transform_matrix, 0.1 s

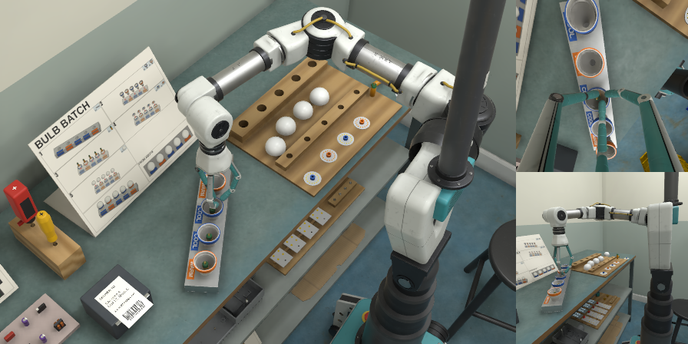R 495 136 94, 0 0 -100, -99 13 0, 13, tips 0 -13 200, 11 6 200, -12 7 200. Base. Camera -160 900 1488, 35 -50 -79, -82 -57 0
matrix: -0.129 -0.992 -0.002 0.495 -0.992 0.129 -0.001 0.136 0.002 0.001 -1.000 0.094; gripper: 0.013; thumb: 0.000 -0.013 0.200; index: 0.011 0.006 0.200; middle: -0.012 0.007 0.200
base: 0.000 0.000 0.000

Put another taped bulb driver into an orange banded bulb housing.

matrix: -0.206 -0.978 -0.003 0.484 -0.978 0.206 0.000 0.074 0.001 0.003 -1.000 0.098; thumb: 0.000 -0.013 0.199; index: 0.011 0.007 0.200; middle: -0.011 0.006 0.200
